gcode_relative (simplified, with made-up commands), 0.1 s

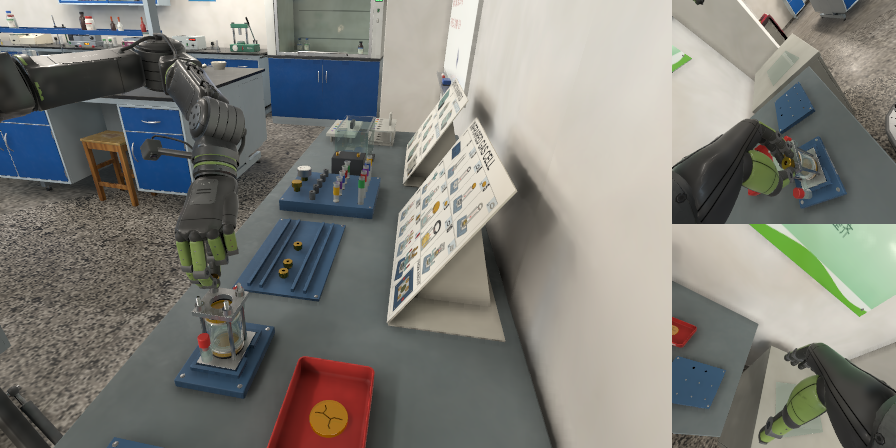R 501 -148 423, 0 0 -100, 100 0 0, 96, tips 15 -12 123, 21 106 124, 4 106 125, -13 107 122, -28 104 102. L 432 274 135, 13 -3 -99, -38 92 -8, 10, tips 15 -33 124, 24 -58 125, 6 -59 125, -10 -43 56, -22 -42 51. Base. Camera 787 -55 467, -38 79 -48, 90 44 1

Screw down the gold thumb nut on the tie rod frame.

T2 G91 G1 X0.8 Y0.1 Z0.0 A-0.1 B-0.1 C-10.4 S0.0
